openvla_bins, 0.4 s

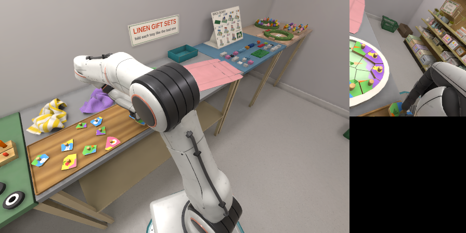R -160 0 707, 5 68 73, 99 8 -14, 0, tips 21 51 176, 23 80 178, 9 62 97, -14 57 87, -30 57 78. Base. Camera 583, 0 -68 -74

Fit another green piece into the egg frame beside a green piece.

141 102 131 127 85 79 1 129 128 128 128 128 128 128 129 124 128 129 125 127 129 125 128 128 128
